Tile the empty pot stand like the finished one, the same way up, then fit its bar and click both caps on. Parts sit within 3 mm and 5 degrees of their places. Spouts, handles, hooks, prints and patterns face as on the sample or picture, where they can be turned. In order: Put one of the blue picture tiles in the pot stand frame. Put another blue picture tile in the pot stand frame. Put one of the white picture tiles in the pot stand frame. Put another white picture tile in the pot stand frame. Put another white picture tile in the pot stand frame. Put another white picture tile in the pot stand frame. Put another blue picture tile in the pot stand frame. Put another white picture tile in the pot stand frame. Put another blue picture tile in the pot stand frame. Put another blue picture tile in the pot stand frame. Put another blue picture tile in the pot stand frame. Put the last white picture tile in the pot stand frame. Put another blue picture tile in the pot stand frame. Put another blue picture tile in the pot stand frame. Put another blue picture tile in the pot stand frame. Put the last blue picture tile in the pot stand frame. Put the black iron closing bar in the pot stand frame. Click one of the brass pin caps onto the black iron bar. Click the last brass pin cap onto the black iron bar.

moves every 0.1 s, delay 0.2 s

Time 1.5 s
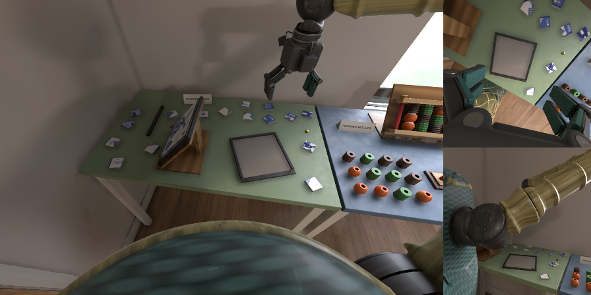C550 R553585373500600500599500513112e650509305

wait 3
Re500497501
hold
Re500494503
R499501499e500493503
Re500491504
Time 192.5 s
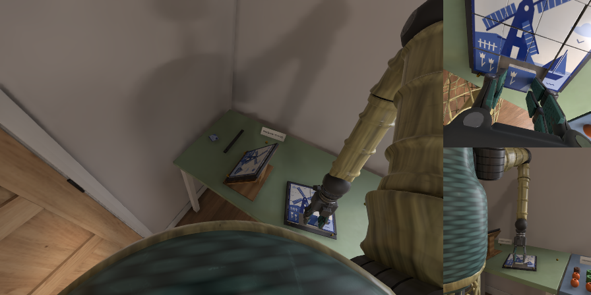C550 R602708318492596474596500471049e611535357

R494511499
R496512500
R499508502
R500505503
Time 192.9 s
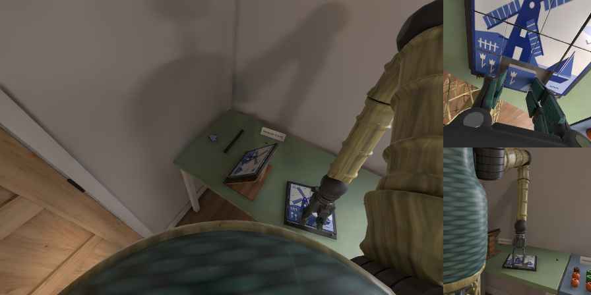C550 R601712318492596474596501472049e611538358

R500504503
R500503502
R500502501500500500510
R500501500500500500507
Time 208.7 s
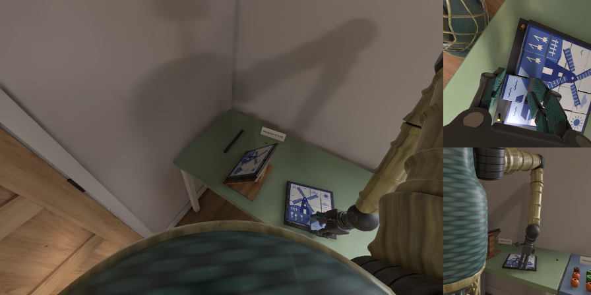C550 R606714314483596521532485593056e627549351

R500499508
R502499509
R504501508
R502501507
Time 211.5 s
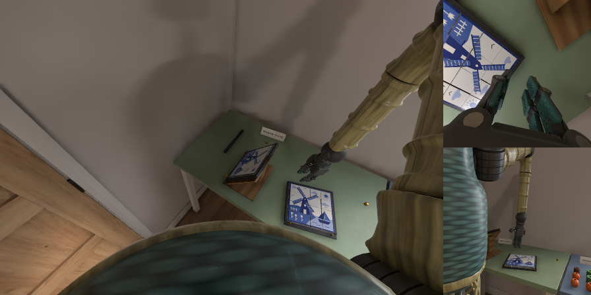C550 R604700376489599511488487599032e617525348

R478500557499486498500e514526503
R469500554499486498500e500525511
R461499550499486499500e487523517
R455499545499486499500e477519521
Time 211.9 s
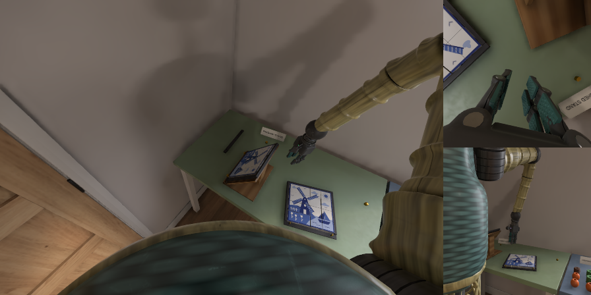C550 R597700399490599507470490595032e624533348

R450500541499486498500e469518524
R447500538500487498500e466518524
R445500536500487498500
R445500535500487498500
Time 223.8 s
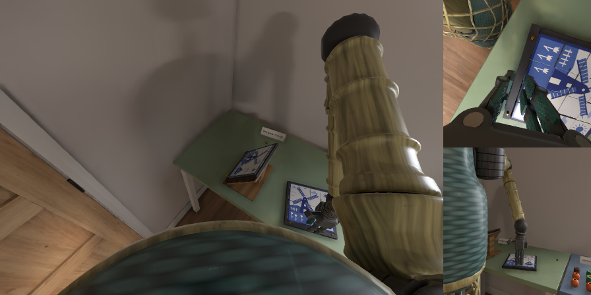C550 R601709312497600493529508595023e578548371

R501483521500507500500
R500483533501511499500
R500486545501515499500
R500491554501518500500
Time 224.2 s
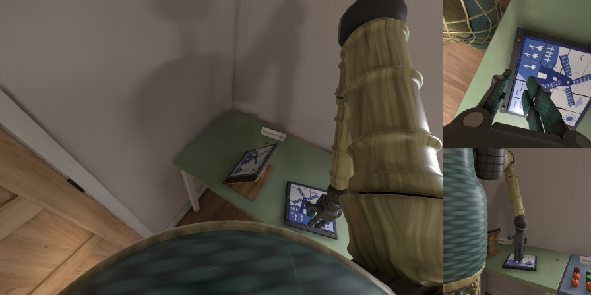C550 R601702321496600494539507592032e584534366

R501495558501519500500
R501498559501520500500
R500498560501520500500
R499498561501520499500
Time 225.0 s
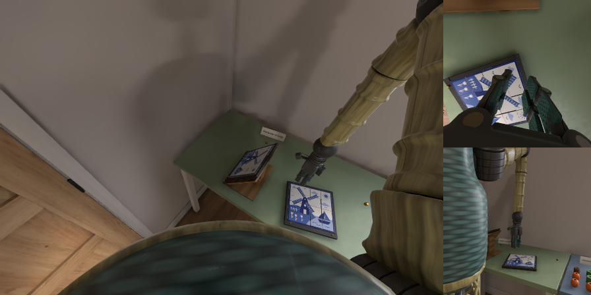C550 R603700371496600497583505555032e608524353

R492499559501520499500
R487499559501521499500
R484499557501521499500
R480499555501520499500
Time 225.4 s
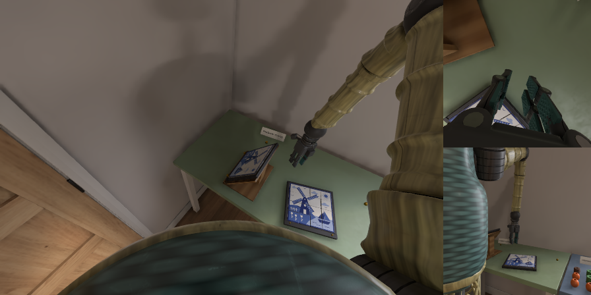C550 R601700394497600498595504531032e606528356

R474500554501520499500
R470500552501520499500
R467502550501519499500
R467505547500519500500
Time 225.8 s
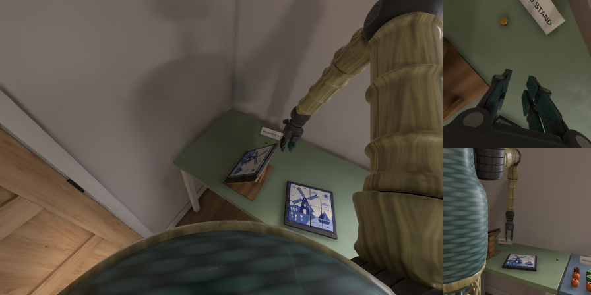C550 R591700421498600499600502496032e589536365

R471510541500517500500
R476516534501514499500
R481519525501510499500
R488518516501506500500
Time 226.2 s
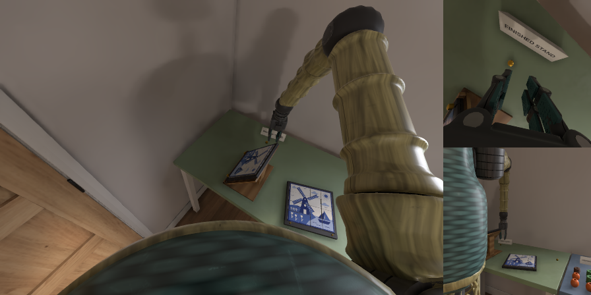C550 R580703438499600499596501473032e577545371

R495514507
R499509502501501500500
R500505500
R501501499
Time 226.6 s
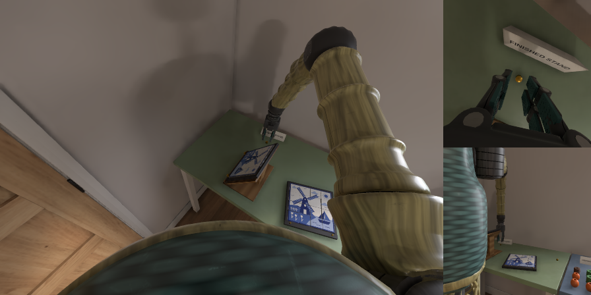C550 R575711444500600499594500465032e570556374

hold
hold
hold
hold
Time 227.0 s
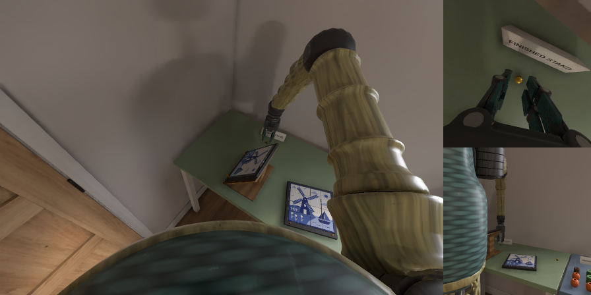C550 R576711444500600500594500465032e570556374

hold
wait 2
R500508499
R501516499
R501519499
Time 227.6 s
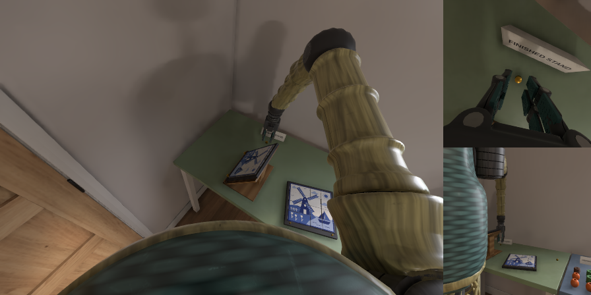C550 R576711444500600500594500465032e570556374

R501516500500500500468
R501509499
R501503499
hold
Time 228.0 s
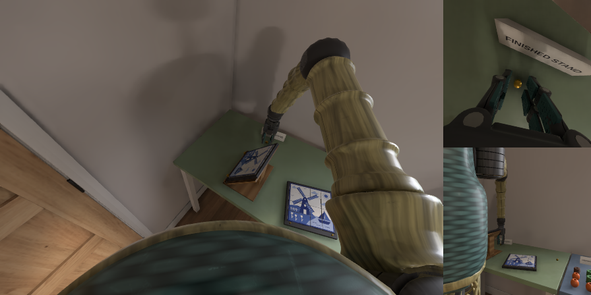C550 R576719444500600500594500465018e571563375

hold
hold
hold
R500497500
R500492499
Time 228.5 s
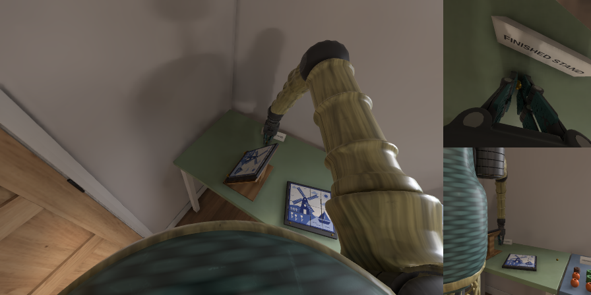C550 R577719444500600500594500465011e571563375

R502483497
R504475493
R510469485
R516468476
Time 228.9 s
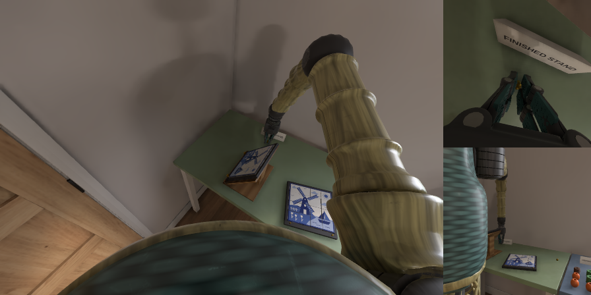C550 R577714443500600500594500465011e571560374

R522473465
R527481457
R530489451
R529495447499500499500
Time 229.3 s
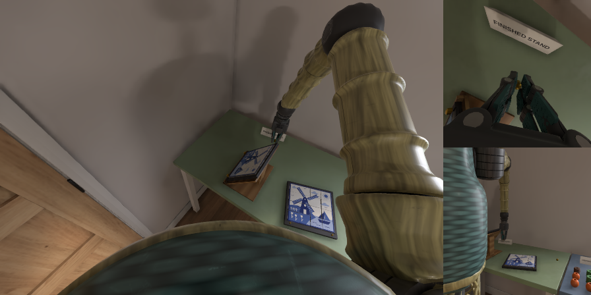C550 R585702431499600501594501465011e577543370

R525499443
R520499441
R512499440
R506500439
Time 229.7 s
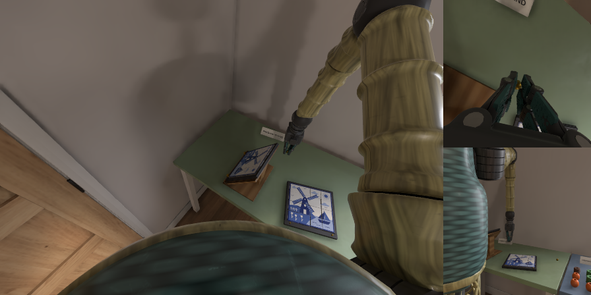C550 R596700407500600500594500465011e586532364

R499500438
R494500438
R490500439
R488501439
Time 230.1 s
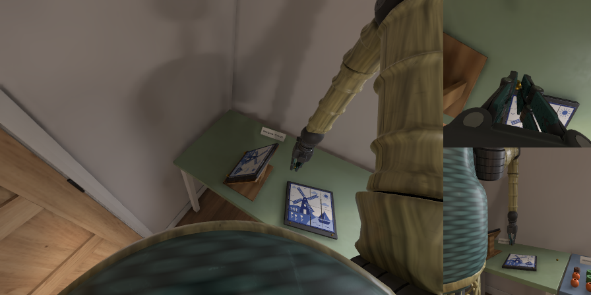C550 R597700381500600500594501465011e591525360

R486501439
R485501439
R486503440
R487506442
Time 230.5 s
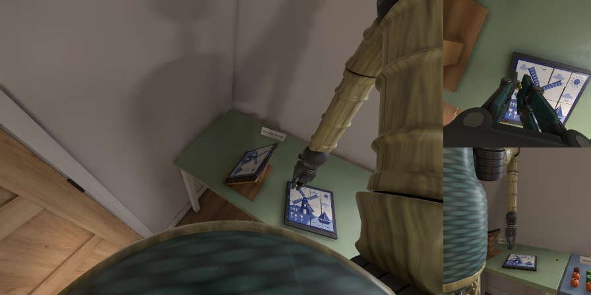C550 R591700354500600500594500465011e591522359

R488511449e493522512
R490514459e493527513
R492516471e498527511
R495515482e501523508
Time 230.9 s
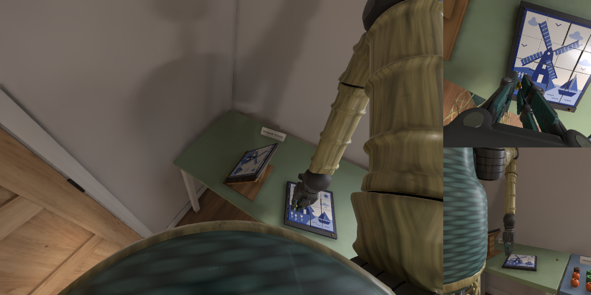C550 R585704329500600500594500465011e588531364

R498511491e501516505
R499506497e500508503
R499503500e501504501
Re501501500
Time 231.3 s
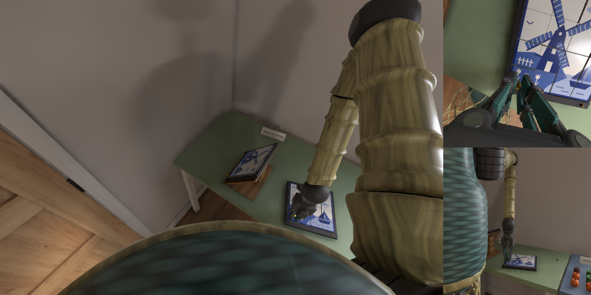C550 R584709324499600500594500465011e588538366

hold
hold
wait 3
R496500492
R492501485
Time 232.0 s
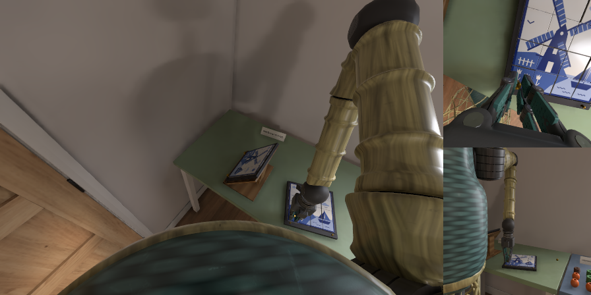C550 R584709325499600500594500465011e588539366

R491502484
R492503487
R496504492
R499504497
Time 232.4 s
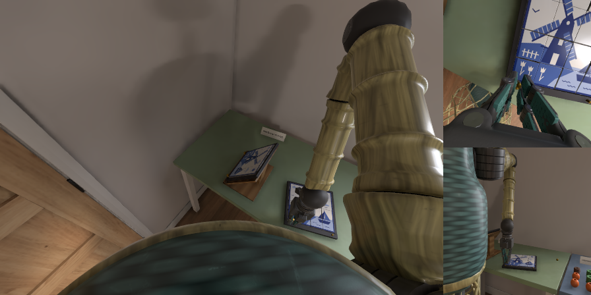C550 R581710319500600500594500465011e586543368

R501503499
R502502499
R500501501
R499501502
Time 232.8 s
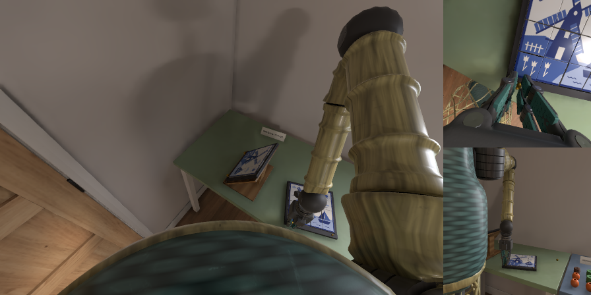C550 R580711318499600500594500465011e586545369

R497502502
R497502500
R499501498
R500500497
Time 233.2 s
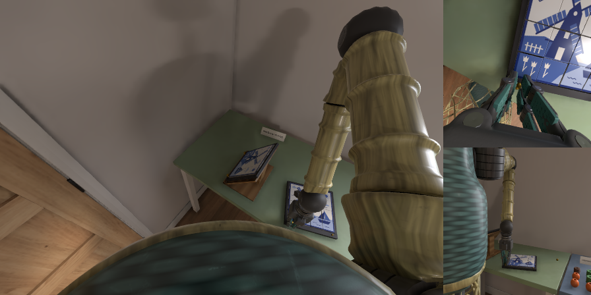C550 R580712318499600500594500465011e586545369

R501500498
R501501498
R501502499
R500502499
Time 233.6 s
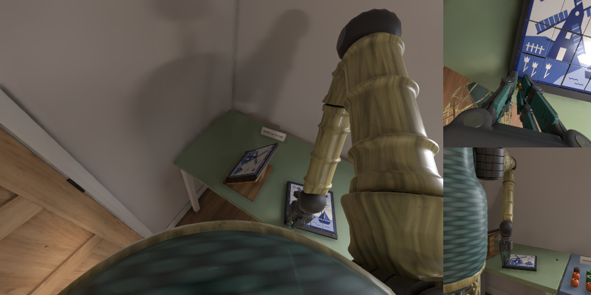C550 R580712318499600500594501465011e586546369

hold
hold
hold
R500504499
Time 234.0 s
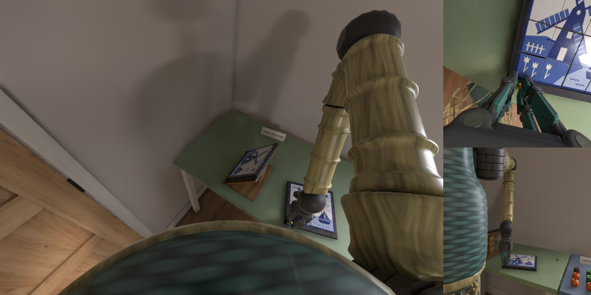C550 R580713318499600500594501465011e586546369

R500507498
hold
hold
R500505499
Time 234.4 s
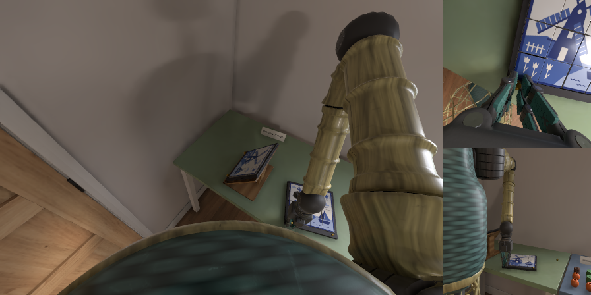C550 R580713318499600500594501465011e586547369

hold
R500504499
R500502499
R500500499500500500510
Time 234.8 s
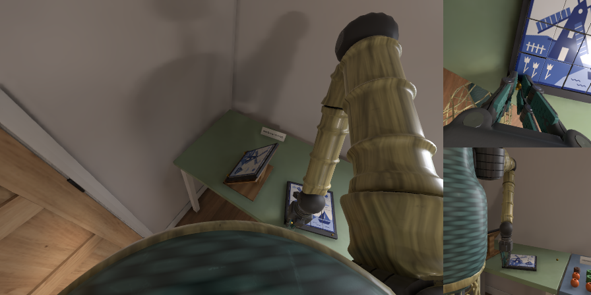C550 R580714318500600500594501465011e586547370

R500499499500500500507
R500499499
hold
hold
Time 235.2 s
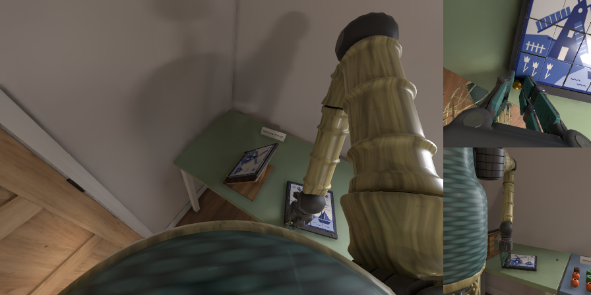C550 R580713318499600500594501465019e586547369

R500495500
R500491500
R499491500
R499493500500500499482
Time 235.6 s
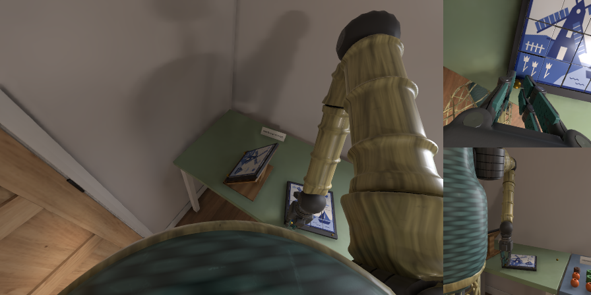C550 R580711318499600500594501465018e586545369

R500496500
hold
R500502500
R500505500
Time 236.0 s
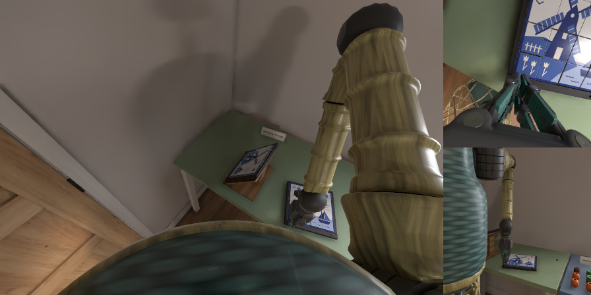C550 R580710318500600500594500465000e585543369

R500507500
R499508500
R499507499
R499508499
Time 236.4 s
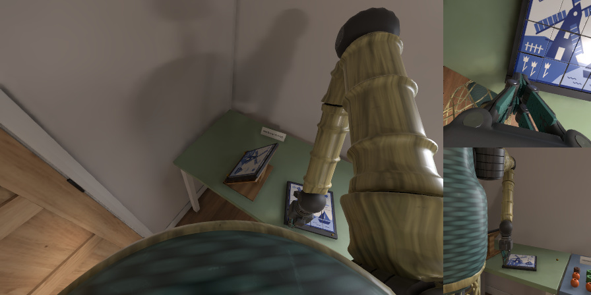C550 R580712318500600500594500465000e585546369

R499509499
R499510499
hold
hold
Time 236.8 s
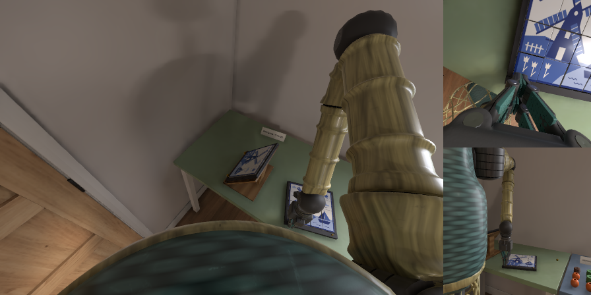C550 R580712318501600501594500465000e585546370

R500504499
R500497499
R500493499
R499490500
R500490500
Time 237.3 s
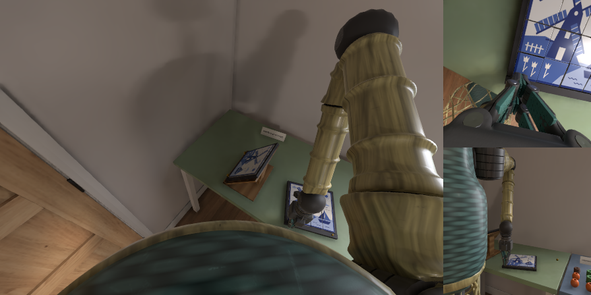C550 R580711318500600500594500465000e585544369

R502491501500500500532
R509489502
R517485504
R529483507
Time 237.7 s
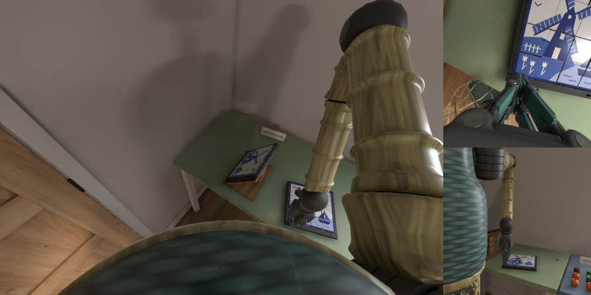C550 R581707318500600500594500465006e587539367

R540484509
R551489512
R557494515
R560497515
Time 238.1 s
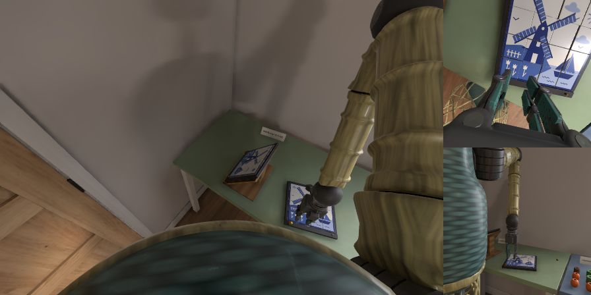C550 R595701321500600500594500465032e603528357

R561498515
R560498514
R560498514
R560499515500500498500
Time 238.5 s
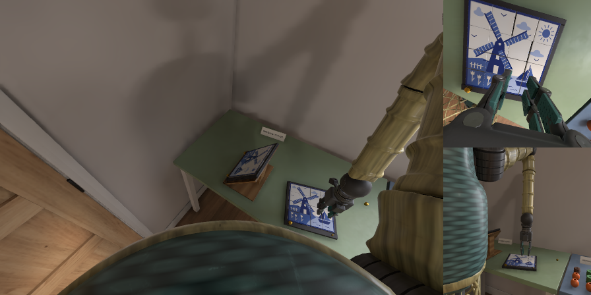C550 R620700328499600500594501465032e624522342

R560499515
R560498515
R560499515
R558502514
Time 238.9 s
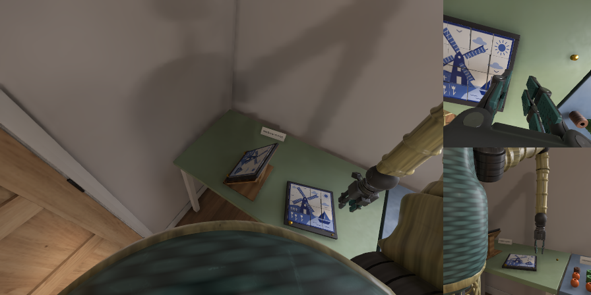C550 R646700334500600500594500466032e642522327

R555506513500500500500
R547511512
R538516509500500499500
R525517506
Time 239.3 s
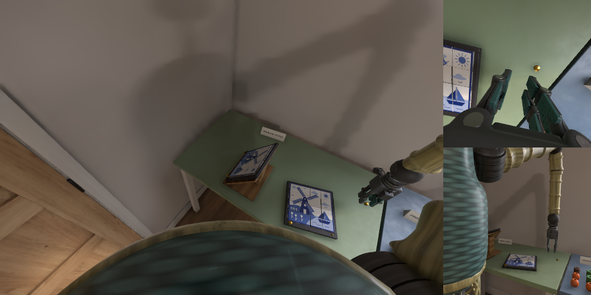C550 R671702339499600499594501466032e656529313

R514516504
R505510503
R499505500
R496500500
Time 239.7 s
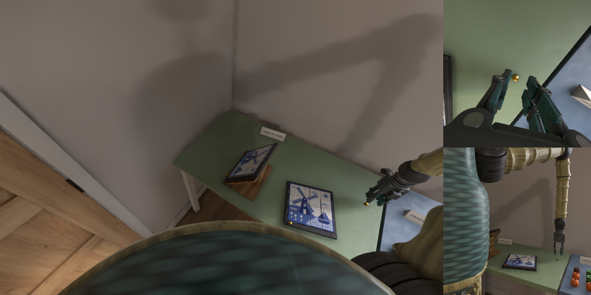C550 R680709342499600499594500466032e658536312

hold
hold
hold
R495498500
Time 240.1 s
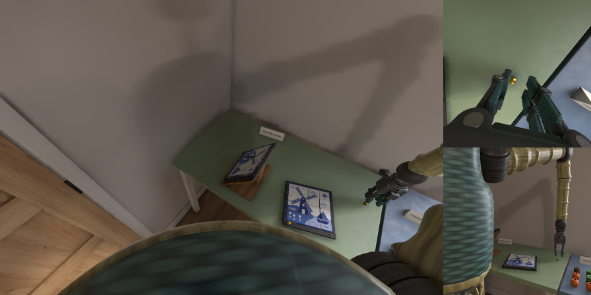C550 R677711341500600499594500466032e653536314

hold
R496499500
R496500499
hold
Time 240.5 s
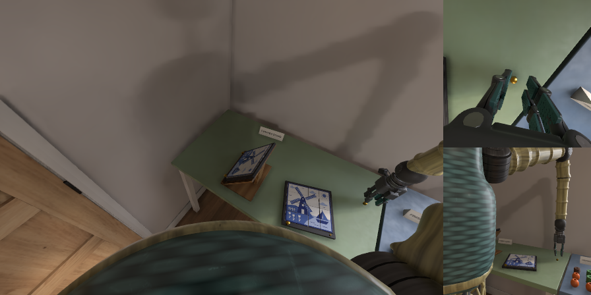C550 R675711341500600500594500466032e651534315

R498501499
hold
R500501500
hold
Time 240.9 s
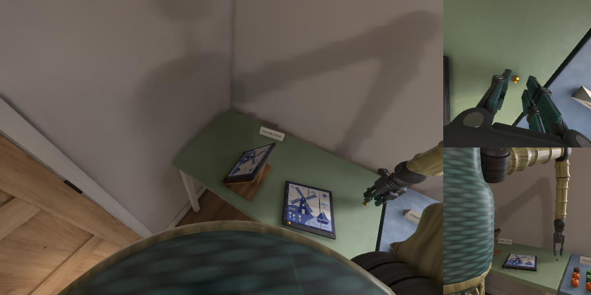C550 R675710341500600499594500466032e652534315

hold
hold
hold
hold
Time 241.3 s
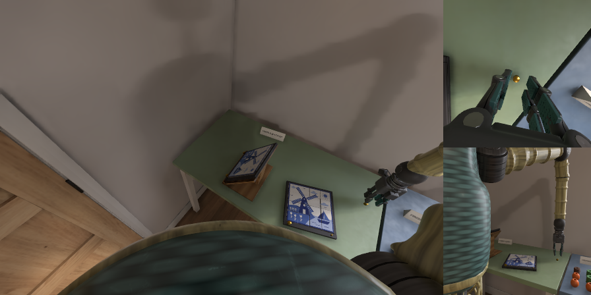C550 R678710342500600499594499466032e657536314

hold
R503502500
R504503500
R504502500
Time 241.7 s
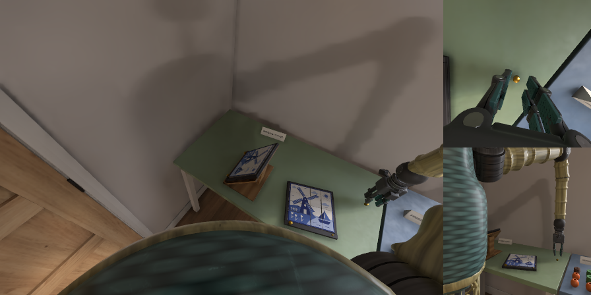C550 R680710342500600500594500466032e660537314

hold
hold
hold
hold
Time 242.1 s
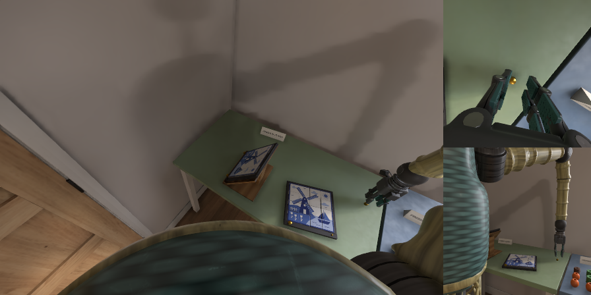C550 R681712342500600500594500466032e659538313

R494506498
R492514496
R493517497
R496515499501500500468
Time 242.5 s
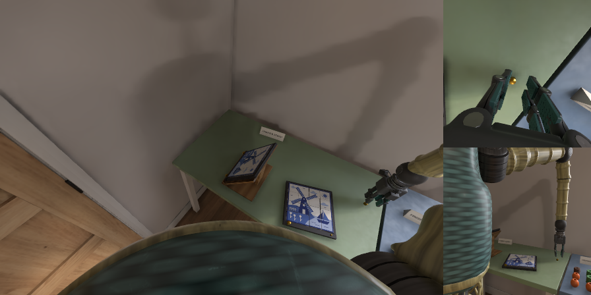C550 R678713341500600499594500466032e656538314

R497510499
hold
hold
hold
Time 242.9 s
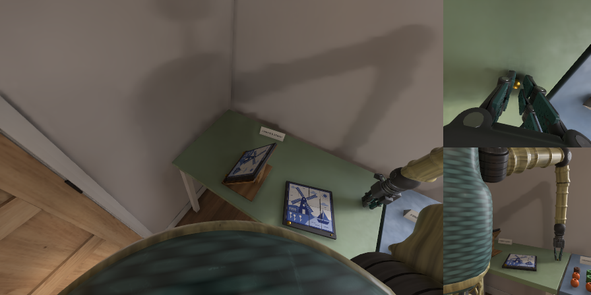C550 R676719340500600500594500466011e656543316

R499500501
hold
hold
hold
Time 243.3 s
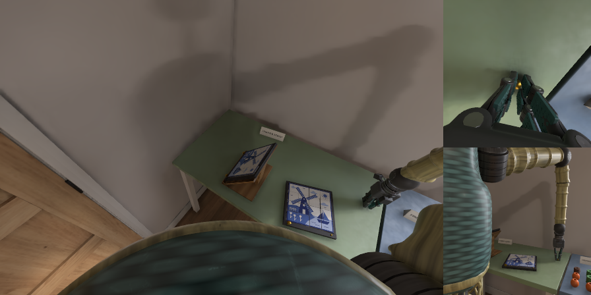C550 R677719341500600500594500466011e657543316

R498500499
hold
hold
R499500500
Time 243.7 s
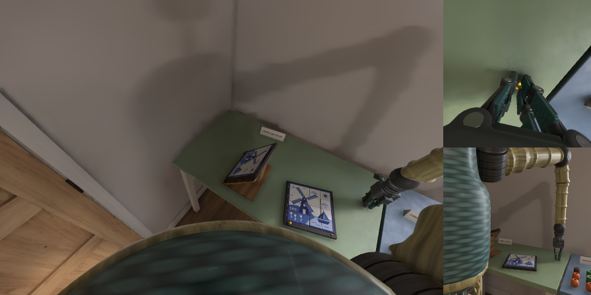C550 R677719341500600500594500466011e658543316

hold
hold
R500497499
R500492499
